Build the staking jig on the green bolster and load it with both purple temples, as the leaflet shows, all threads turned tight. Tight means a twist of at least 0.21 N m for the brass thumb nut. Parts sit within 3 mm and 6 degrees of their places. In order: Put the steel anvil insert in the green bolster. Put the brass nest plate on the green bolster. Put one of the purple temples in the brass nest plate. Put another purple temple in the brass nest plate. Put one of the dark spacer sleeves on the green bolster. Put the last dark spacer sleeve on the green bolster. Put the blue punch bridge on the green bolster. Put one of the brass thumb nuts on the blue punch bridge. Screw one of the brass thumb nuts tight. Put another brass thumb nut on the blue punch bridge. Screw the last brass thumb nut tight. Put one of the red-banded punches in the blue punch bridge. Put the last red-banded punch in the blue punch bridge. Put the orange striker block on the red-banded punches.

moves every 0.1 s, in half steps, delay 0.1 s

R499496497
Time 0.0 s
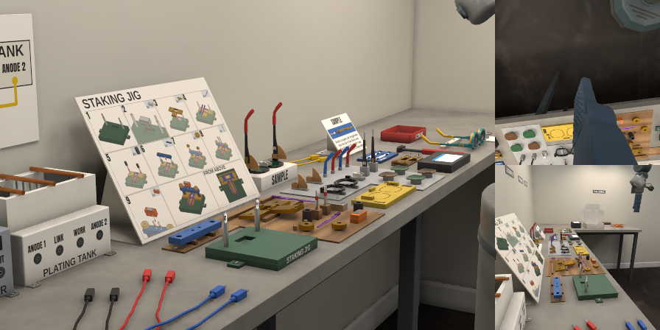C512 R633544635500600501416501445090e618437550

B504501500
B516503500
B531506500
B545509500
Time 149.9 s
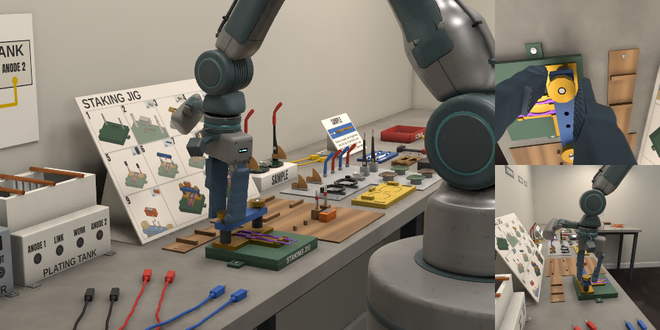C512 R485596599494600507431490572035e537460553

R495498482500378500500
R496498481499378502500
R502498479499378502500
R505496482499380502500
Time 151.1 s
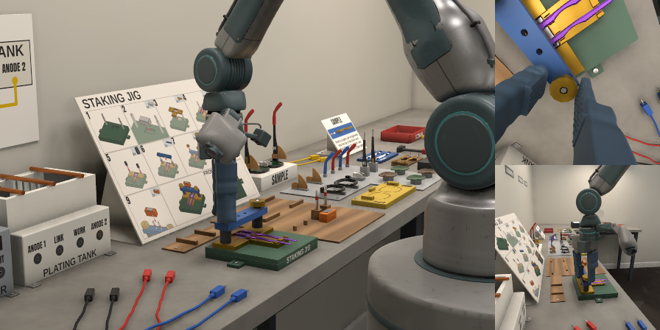C512 R490596591501600492526492404035e537461554

R518496510501380498500
R514498512501378498500
R510498517501378498500
R508498517501382498500
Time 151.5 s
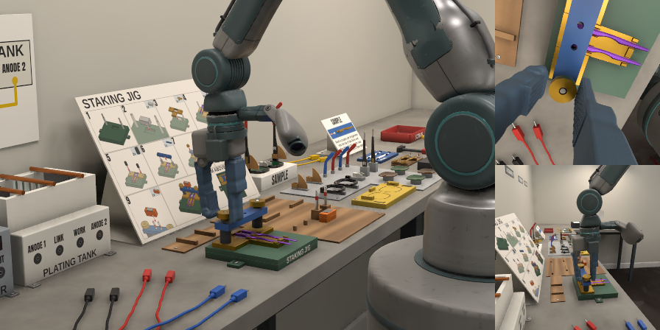C512 R493596593507600497591492459035e537461554

R500496514501392498500
R495496511500410500481
R496498507500446500500
R499498502502480501500
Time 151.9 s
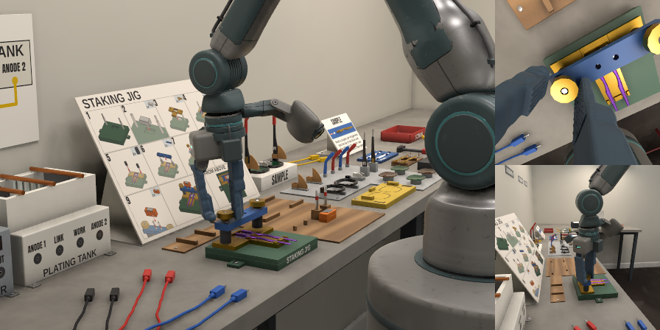C512 R492596596508600503595492529028e536461553

hold
R501498498500508500500
R503498495500538500500
R504498491500574500500
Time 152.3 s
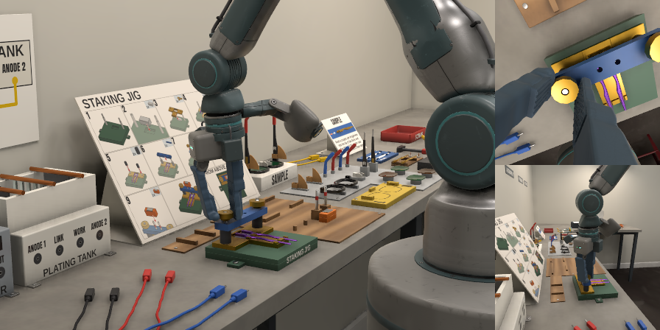C512 R492596596508600503595491529027e536461553

R502498487500602500500
R498498484500614500500
R496498485500618500500
R492498487499618502500
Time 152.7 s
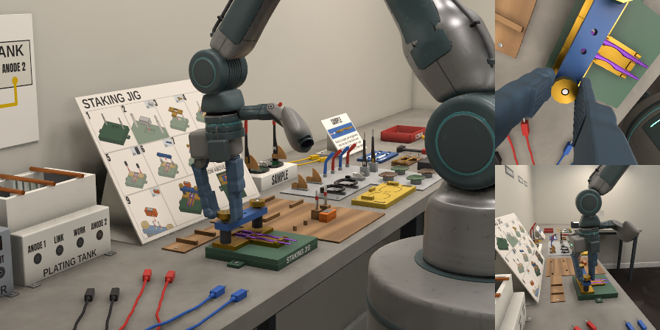C512 R492596594508600497590492457027e536462554

R490498490499618502500
R487498491499618502500
R486498495499618502500
R485498497501618503500
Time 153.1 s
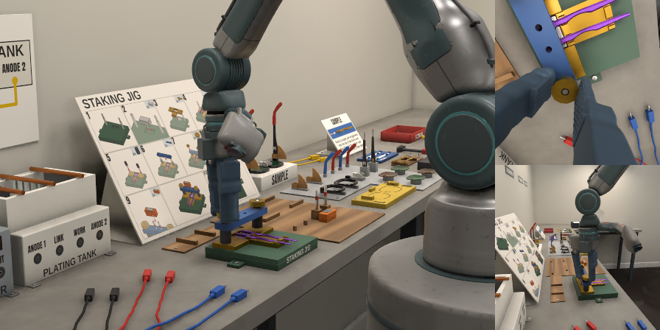C512 R490596592502600492526492404027e537462555

R484498502502618501500
R485498504499618502500
R487498508501618503500
R489498512501618503500
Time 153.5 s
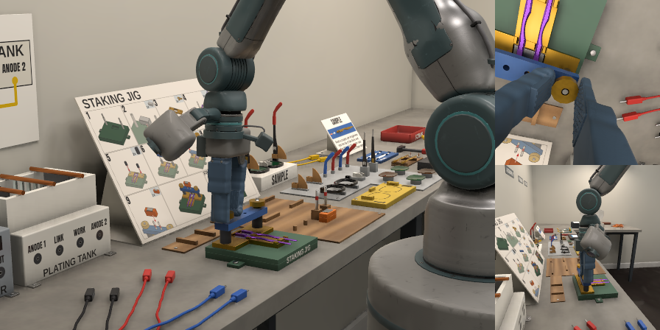C512 R487596592495600493444491418027e537461554

R491498513502618501500
R494498515502618501500
R499498516502618501500
R502498516502620501500
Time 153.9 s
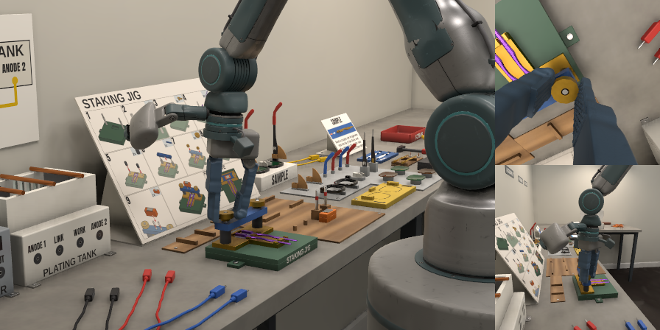C512 R485596595491600499401491489027e538461554

R506498516502620501500
R509498516503618499500
R511498512503618499500
R515498510503618499500
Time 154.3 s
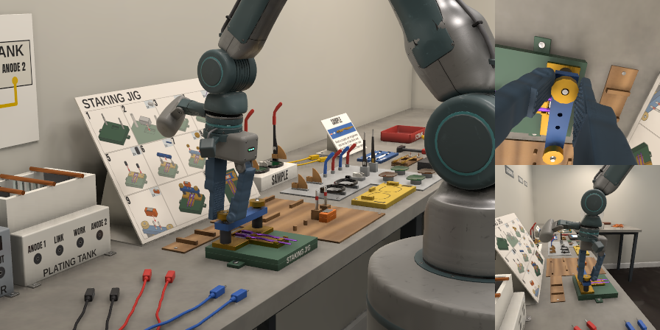C512 R486596598493600506427491568027e538460553

R516498508502618501500
R517498504502616501500
R516498501501606498500
R514498500501588498500
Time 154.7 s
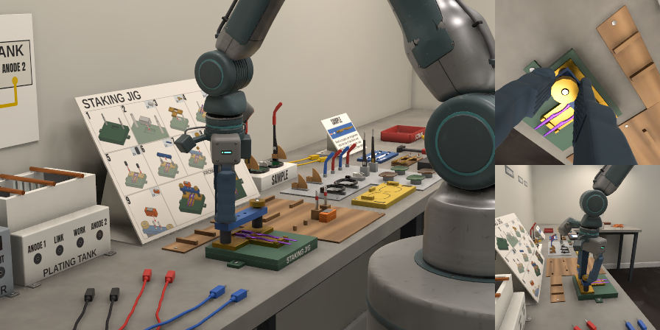C512 R489596599499600510502491600027e537460552

R510498500501554498500
hold
hold
hold
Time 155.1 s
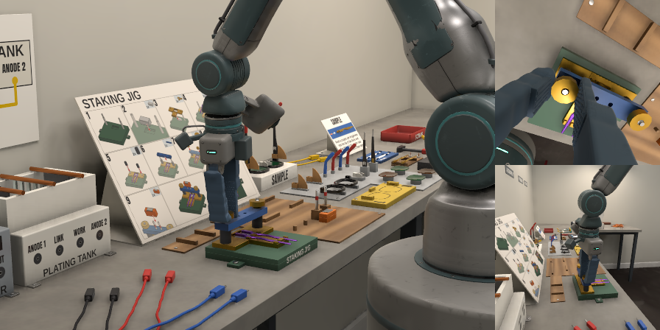C512 R490596599502600509534491594027e537461553

R503498499500500500510
R503498499500500500508
hold
hold
R499498502500478500500
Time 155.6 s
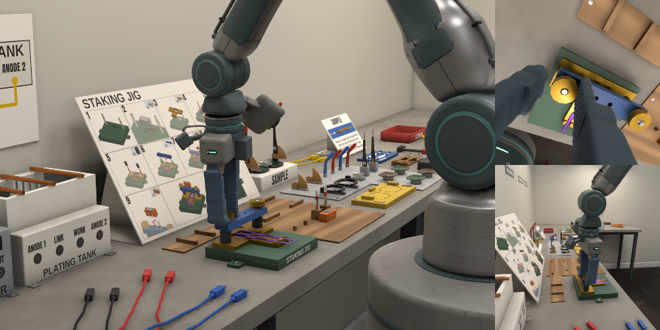C512 R490596599502600509534491594035e537461553

R494498506500442500500
R489498505502410501500
R487498501502390501500
R486496495500380500500
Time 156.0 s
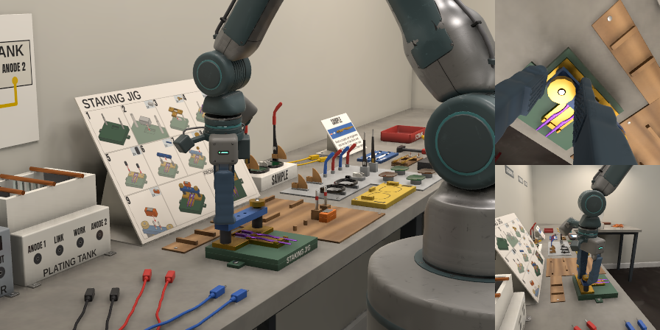C512 R488596600498600510488490599035e537461553

R485496490500378500500
R487498487499378502500
R491498482499378502500
R495498482499378502500
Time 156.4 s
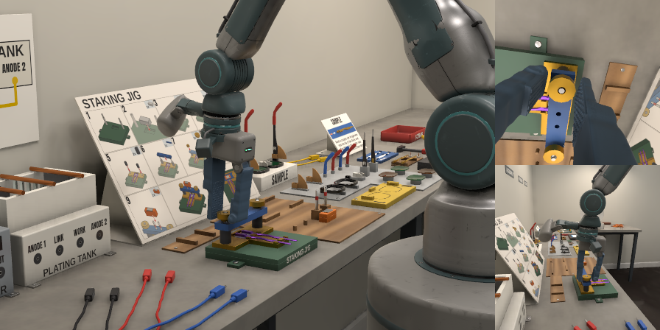C512 R485596598492600506416490554035e537460553

R499498480499378502500
R503498481499380502500
R505498482500380500500
R510496482500378500500
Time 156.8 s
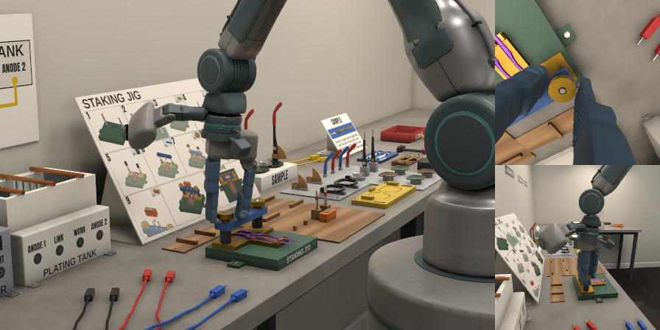C512 R484596594491600499405491470035e538460553

R513496485498378499500
R518498488498378499500
R519498493498378499500
R519498496500378500500
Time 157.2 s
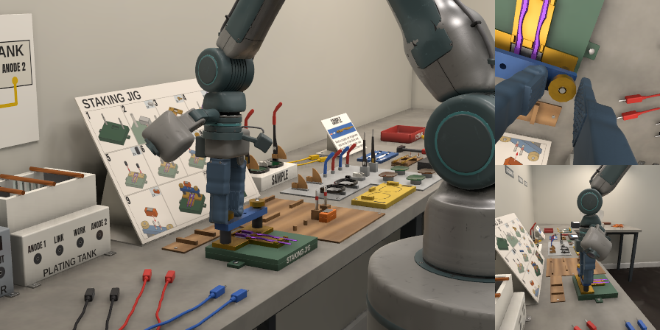C512 R487596591496600493463492407035e537461554

R520496499500380500500
R521498502498380499500
R519498508498380499500
R517498511501378498500
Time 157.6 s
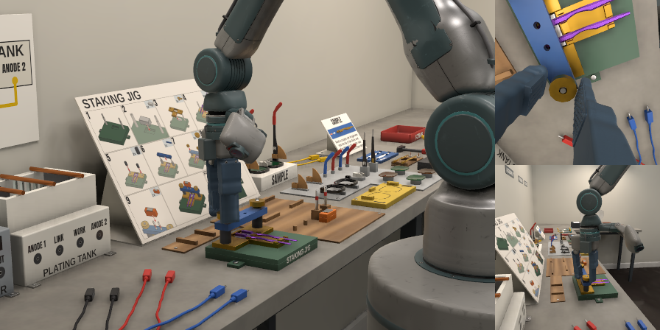C512 R491596591503600493547492412035e537461554

R515496513501378498500
R510496514501378498500
R505498518501380498500
R500498517500386500500
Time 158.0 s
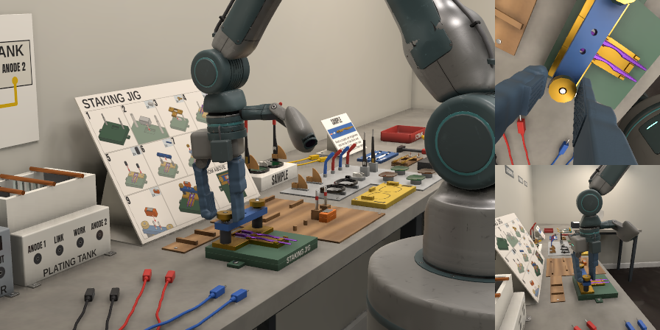C512 R493596595508600499598492481035e536461554

R497498512500398500500
R496498507501428498481
R498498503503464499500
hold
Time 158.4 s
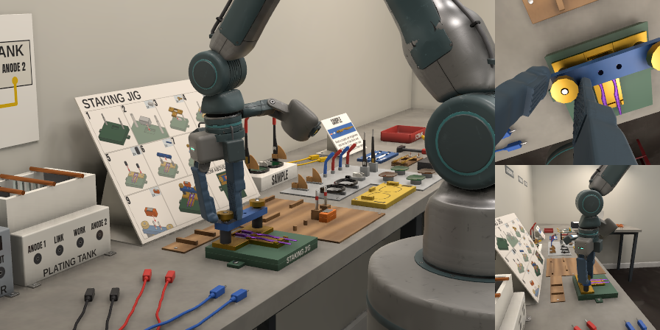C512 R492596597508600504590491543028e536461553

hold
R501498498500524500500
R503498492500560500500
R502498489501594503500
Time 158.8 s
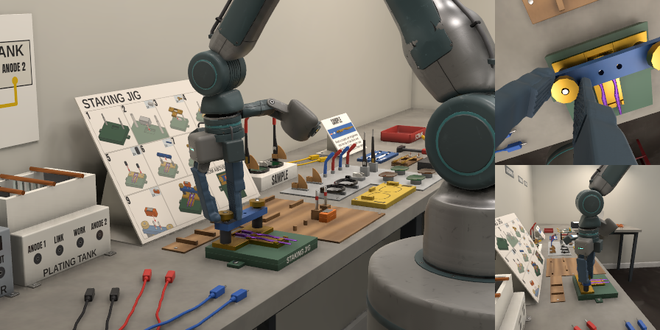C512 R492596596509600504593491535027e536461553

R502498487501614503500
R497498486500622500500
R495498487500624500500
R492498487499626502500
